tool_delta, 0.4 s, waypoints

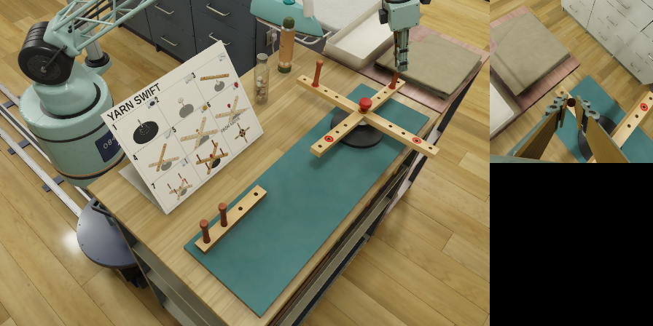R 520 806 1055, 29 95 -5, -4 -4 -100, 19. Base. Camera 995, 0 79 62, 100 0 0

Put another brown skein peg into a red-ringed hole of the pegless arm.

R495501484504502501517 B499500500
